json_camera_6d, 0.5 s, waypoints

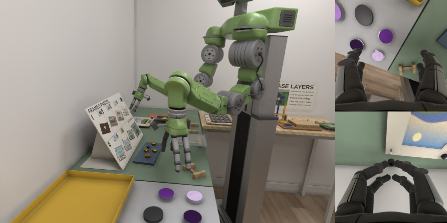R -267 -21 1579, -43 87 23, 1 26 -97, 11, tips 18 -13 146, 18 14 146, -18 10 144, -18 -9 145. L 25 160 722, -4 97 25, -32 -25 91, 126, tips 18 74 147, 18 -74 147, -18 -74 147, -18 74 147. Base. Camera 478, 4 -97 -26
{"right": {"position": [-0.267, -0.021, 1.579], "rotation": [0.904, 0.412, 0.116, 0.007, 0.256, -0.967], "gripper": 0.011, "thumb": [0.018, -0.013, 0.146], "index": [0.018, 0.014, 0.146], "middle": [-0.018, 0.010, 0.144], "ring": [-0.018, -0.009, 0.145]}, "left": {"position": [0.025, 0.160, 0.722], "rotation": [-0.946, 0.046, -0.321, -0.322, -0.251, 0.913], "gripper": 0.126, "thumb": [0.018, 0.074, 0.147], "index": [0.018, -0.074, 0.147], "middle": [-0.018, -0.074, 0.147], "ring": [-0.018, 0.074, 0.147]}, "base": [0.000, 0.000, 0.000]}

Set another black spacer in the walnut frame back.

{"right": {"position": [-0.268, 0.005, 1.586], "rotation": [0.904, 0.412, 0.116, 0.007, 0.256, -0.967], "gripper": 0.000, "thumb": [0.018, -0.010, 0.145], "index": [0.018, 0.010, 0.145], "middle": [-0.018, 0.010, 0.144], "ring": [-0.018, -0.009, 0.144]}, "left": {"position": [0.025, 0.160, 0.722], "rotation": [-0.946, 0.045, -0.321, -0.322, -0.252, 0.913], "gripper": 0.126, "thumb": [0.018, 0.074, 0.147], "index": [0.018, -0.074, 0.147], "middle": [-0.018, -0.074, 0.147], "ring": [-0.018, 0.074, 0.147]}, "base": [0.000, 0.000, 0.000]}
